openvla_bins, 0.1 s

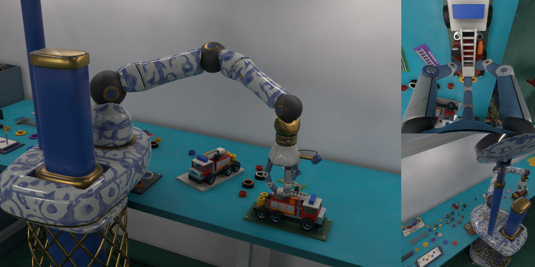R 239 163 1324, 0 93 38, -82 21 -53, 28, tips 0 -22 146, 20 12 146, -18 10 145. Base. Camera 757, 2 -92 -39

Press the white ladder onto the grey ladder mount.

128 128 128 128 128 128 72 128 123 128 131 131 128 124 131 129 128 128 128
